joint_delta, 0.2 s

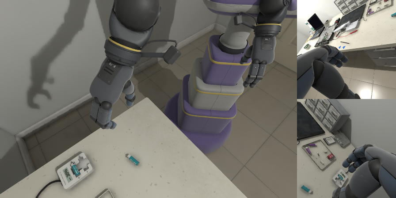R joints 22 28 -13 85 6 -73 44, 529 -406 1056, 0 0 -100, 84 -55 0, 47, tips 17 9 106, 26 71 107, 7 71 107. L joints 2 0 -62 94 -31 -77 65, 283 -42 960, 0 0 -100, -100 0 0, 83, tips 17 11 104, 26 -92 107, 7 -92 107. Torso joints 602. Camera 700 -319 1360, -56 -7 -82, -11 99 -2

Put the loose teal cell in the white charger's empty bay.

R497491513507493492489501t500500500i500500500m500500500 L500500500508500494496500 T484
